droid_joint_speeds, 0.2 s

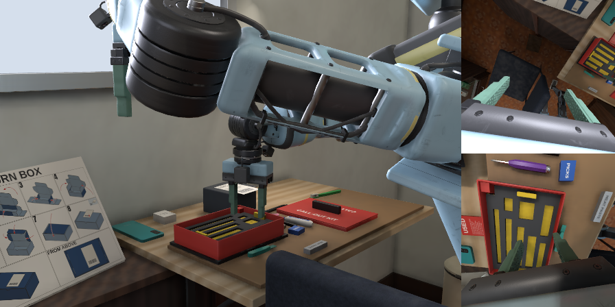R joints 99 22 -78 87 -106 94 146, 535 -89 93, 0 0 -100, -99 -12 0, 59. L joints 132 49 -76 94 -76 115 -131, 490 296 375, 0 0 -100, 0 -100 0, 110. Torso joints 418. Base. Camera 3 867 438, 51 -84 -19, -86 -52 -1

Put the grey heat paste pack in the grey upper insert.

[-0.03, 0.20, -0.05, 0.45, 0.04, 0.01, -0.47, 0.43, 0.00, 0.00, 0.00, 0.00, 0.00, 0.00, 0.00, 0.00, 0.000, 0.000, 0.000, 0.00]
